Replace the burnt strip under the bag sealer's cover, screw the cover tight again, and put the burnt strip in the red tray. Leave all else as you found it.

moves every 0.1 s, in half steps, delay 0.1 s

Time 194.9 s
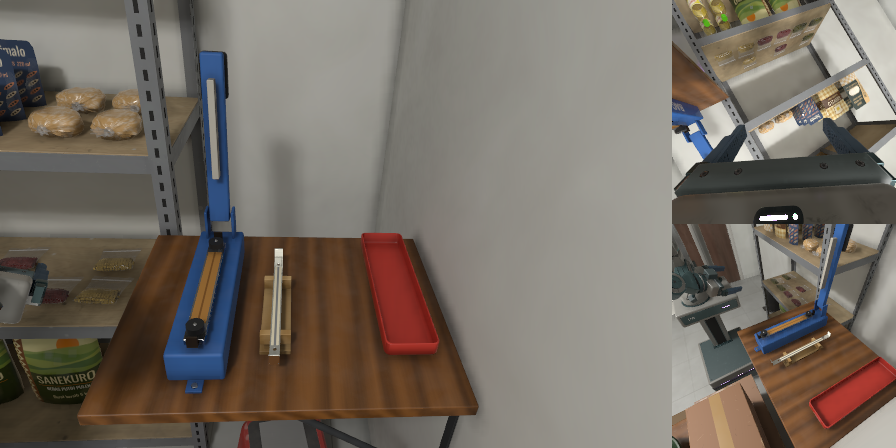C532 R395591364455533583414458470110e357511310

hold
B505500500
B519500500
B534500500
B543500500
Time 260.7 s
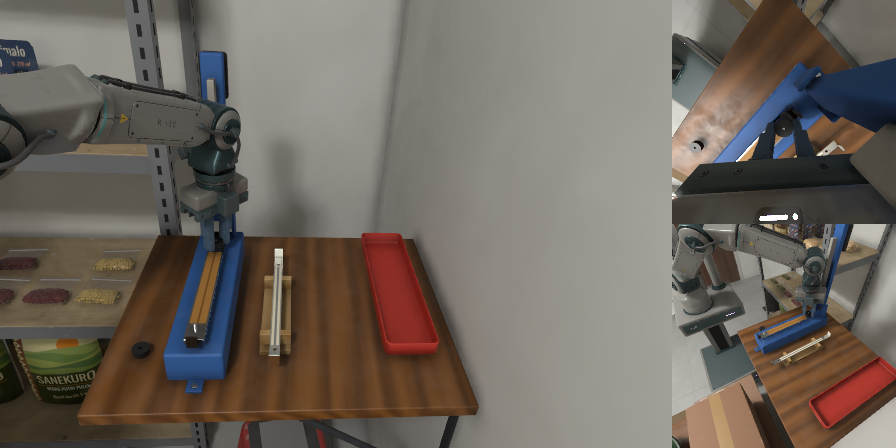C532 R451624427496600503562500578024e410542351

R499496498500590500508
R496498498500606500500
R497502500500608500500
R499500498500608500500
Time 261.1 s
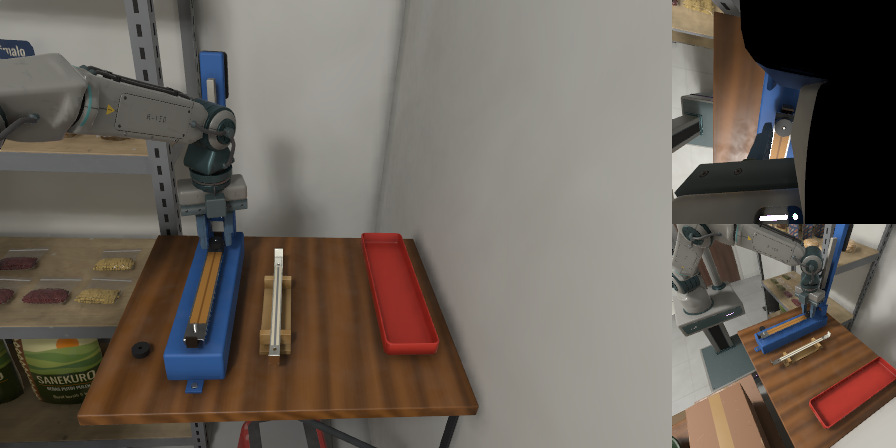C532 R450624427499600505599500515032e405538353

R499500498498608501500
R497500500498610501500
R498502501500602500500
R498500501500562500500
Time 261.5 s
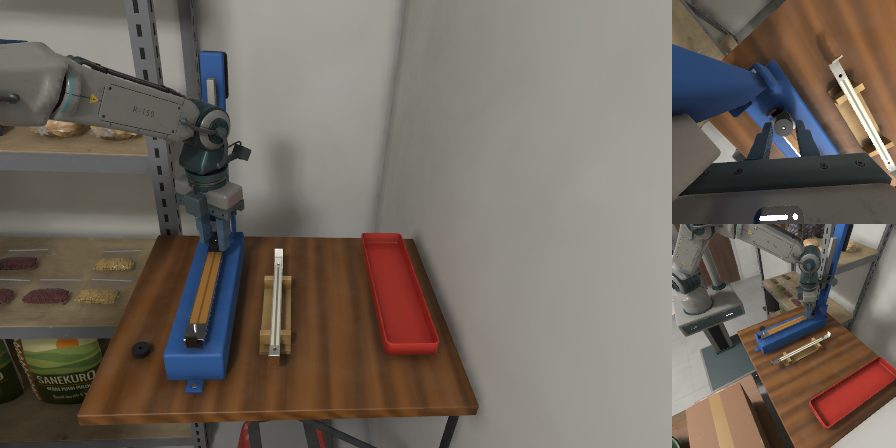C532 R450624427503600504576500435032e399535357

R500498500500514500488
R502498499500458500500
R502500499500414500500
R502500499500394500500e533512475
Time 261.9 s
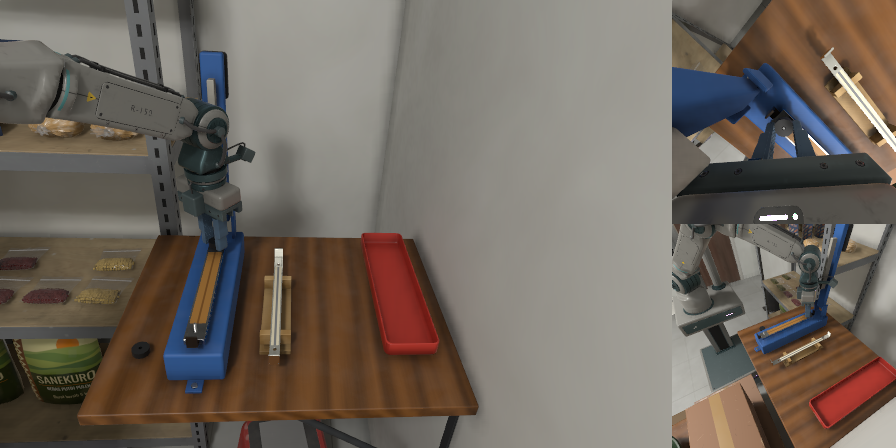C532 R450624427501600505595500470024e400536356

R502500499500390500494
R502498499500392500500
R502498499501392502500
R500498500501392502500
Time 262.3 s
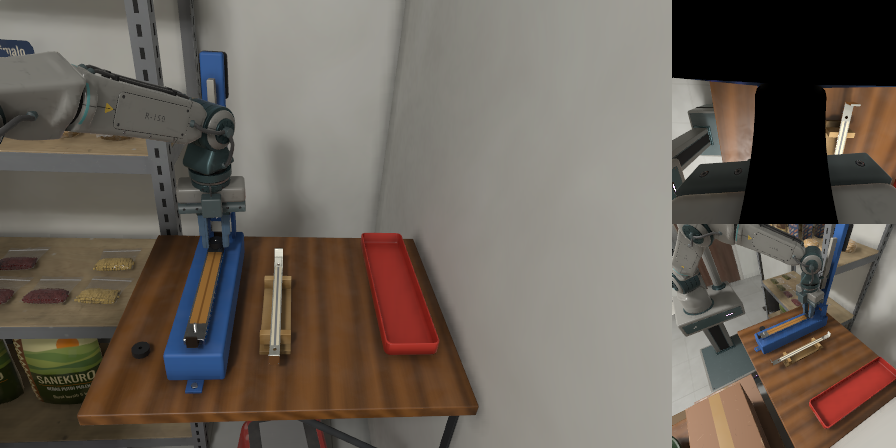C532 R450624427498600504592500540024e407540352

R500498500501398502500
R500498500501436502500
R500498500501486502510
R499498498500542500508
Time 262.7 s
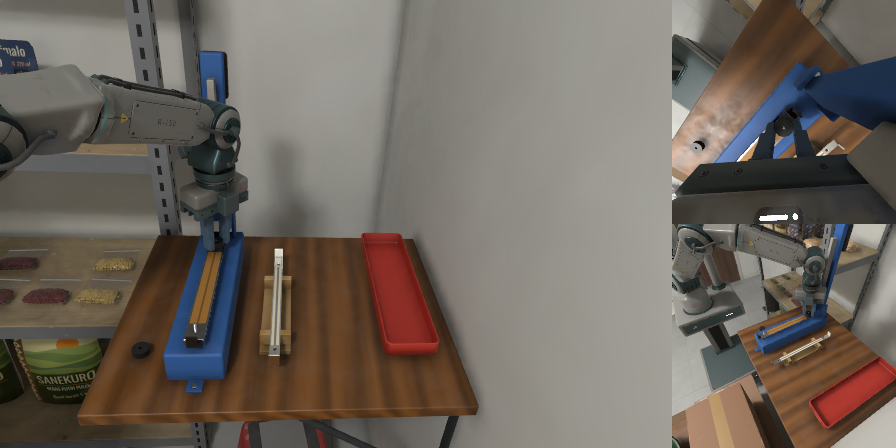C532 R451624427496600503564500577034e411542351

R498500497500586500500
R497500500500606500500
R497500500500610500500
R497500500500608500500
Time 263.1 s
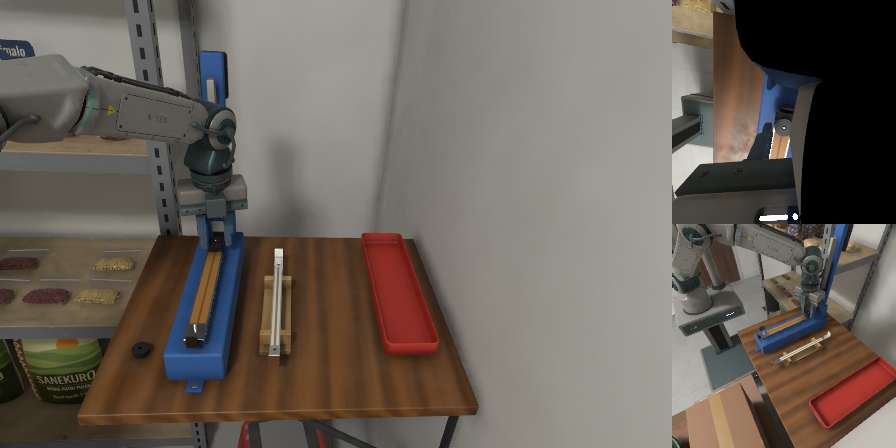C532 R450624427499600505599500515032e405538353

R497500500500608500500
R500500500500608500500
R499500498498600501500
R500500500500562500500
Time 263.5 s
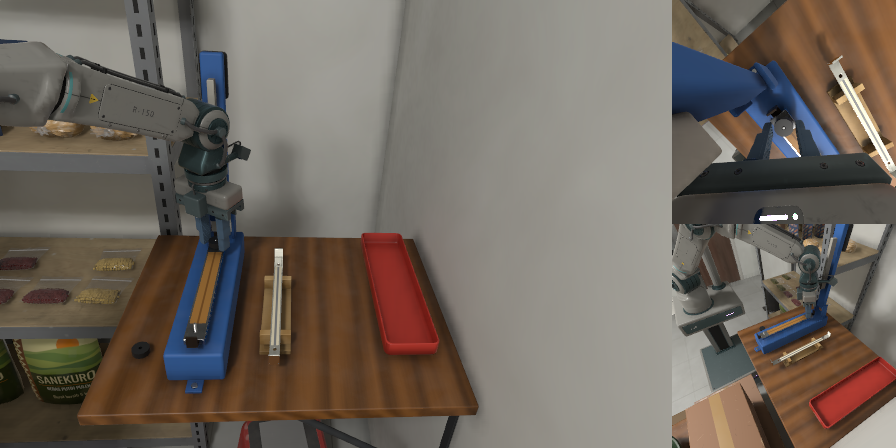C532 R450624427503600504580500440032e399535357

R500498500500516500488
R502500499500458500500
R502500499500412500500
R502498499500394500500
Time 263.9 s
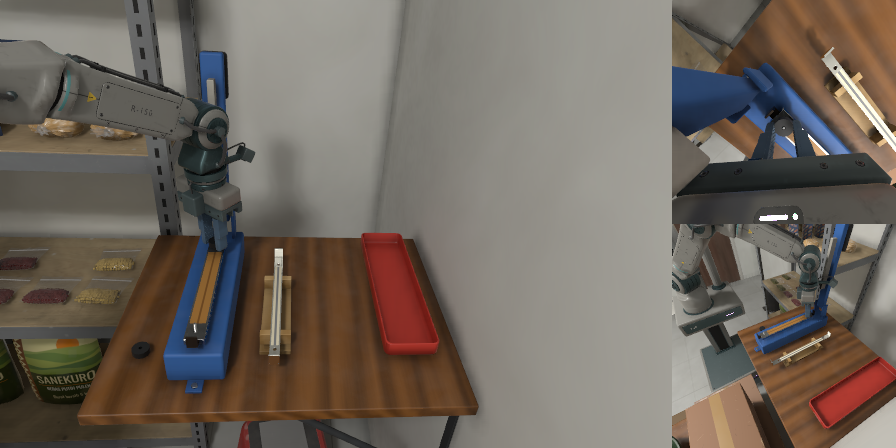C532 R450624427501600505595500470024e401536356

R502498499502392499494
R503498500502392499500
R501498502500392500500
R501498502501392502500
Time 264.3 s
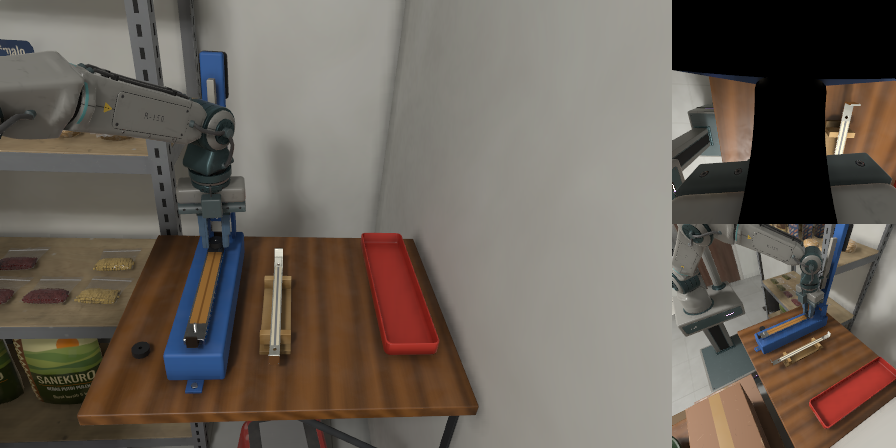C532 R450624427498600504592500540024e407539352

R501498502501398502500
R500498500501436502500
R500498500501486502510
R497498500500542500508
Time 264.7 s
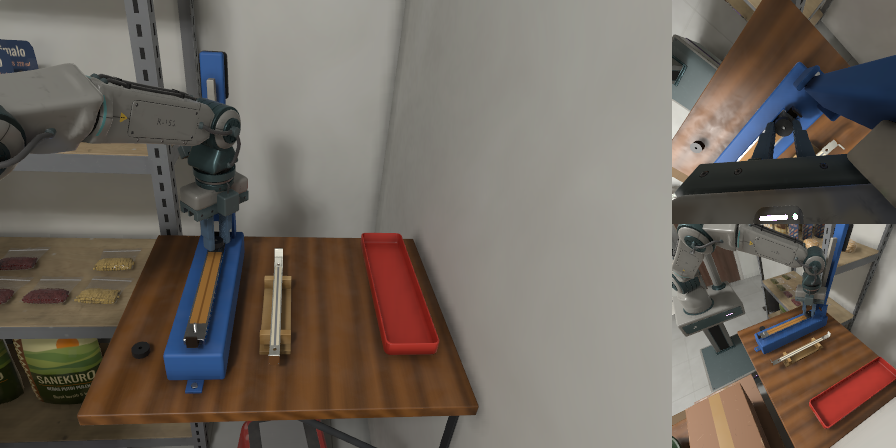C532 R451624427496600503564500577034e410542351

R496500498500586500500
R496500498500606500500
R499500498500610500500
R500500500500608500500e476486511
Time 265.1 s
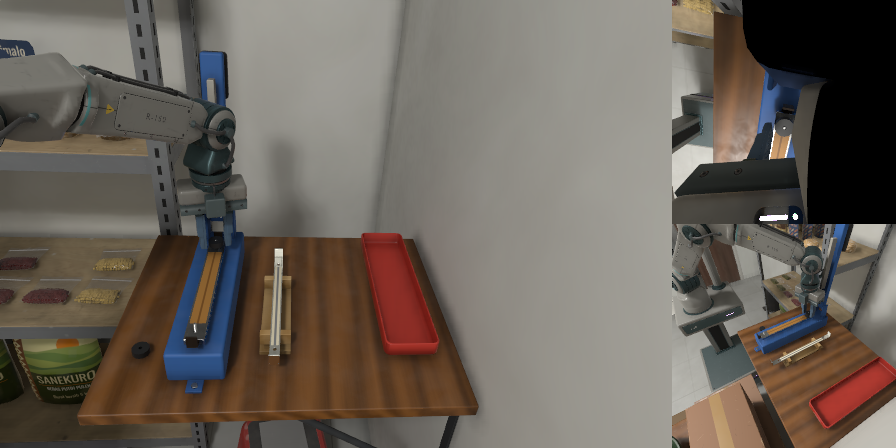C532 R450624427499600505599500515032e405538353

R497500500500608500500
R499500498500608500500
R497500500498600501500
R498500501500564500500
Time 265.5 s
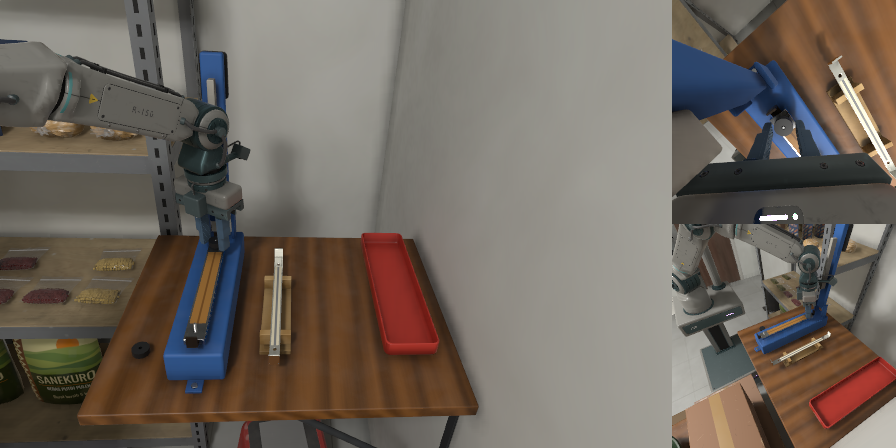C532 R450624427503600504580500440032e399535357

R500498500500516500488
R502498499500458500500
R503500498500412500500
R503500500500394500500
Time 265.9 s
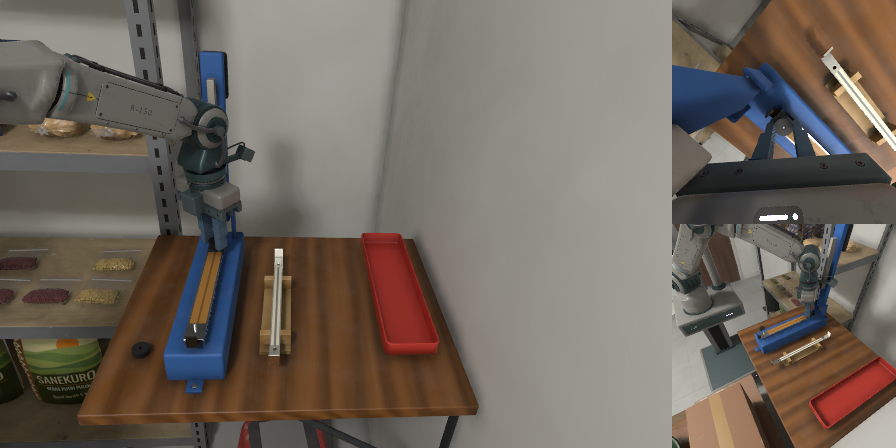C532 R450624427502600505592500460024e401536355

R503500500500390500500
R501500502501390502494
R501500502501392502500
R501500502501392502500
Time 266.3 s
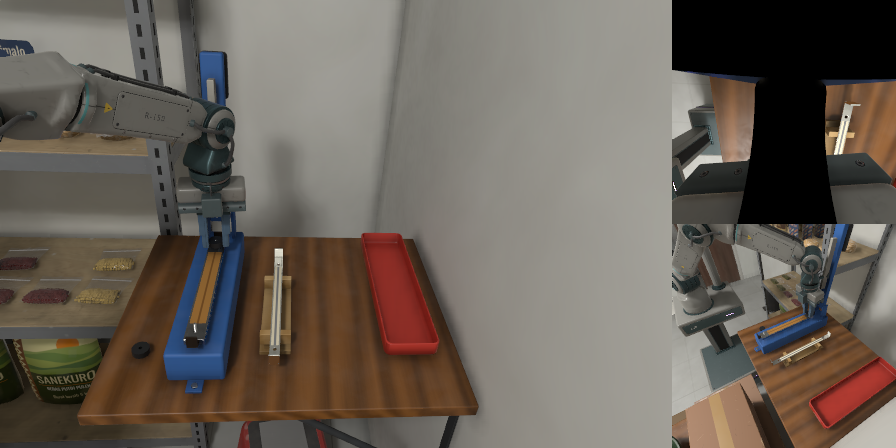C532 R450624427498600504587500549024e407540352

R501500502501400502500
R500500500501438502500
R498500501501478502500
hold
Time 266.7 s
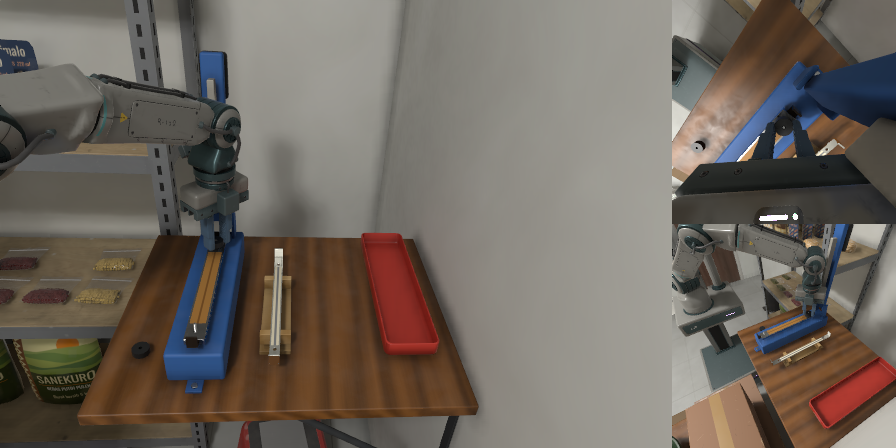C532 R451624427496600503563500578024e411542351

hold
R497500500500546500510
R497500500500590500508
R497500500500606500500
